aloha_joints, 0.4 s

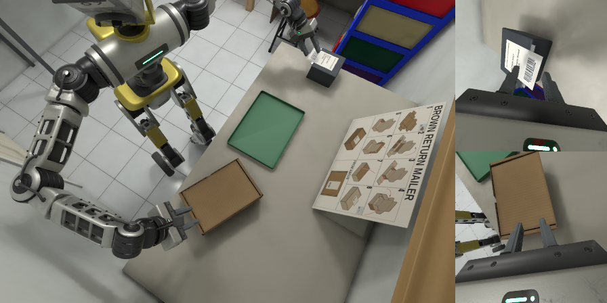R joints 84 54 -78 80 -64 74 -56, 534 -221 995, 13 60 -79, 98 -20 1, 32. L joints 91 118 -99 112 -105 38 -73, 351 581 950, 68 19 -71, -68 -19 -71, 46. Torso joints 390. Base. Camera 646 -188 1702, -25 25 -94, 68 74 1
[1.586, 2.058, -1.735, 1.959, -1.840, 0.669, -1.278, 0.41, 1.465, 0.942, -1.357, 1.397, -1.117, 1.283, -0.978, 0.29, 0.390, 0.000, 0.000, 0.000]

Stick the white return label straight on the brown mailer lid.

[1.583, 2.037, -1.751, 1.939, -1.851, 0.651, -1.268, 0.41, 1.465, 0.941, -1.357, 1.396, -1.117, 1.283, -0.978, 0.29, 0.390, 0.000, 0.000, 0.000]
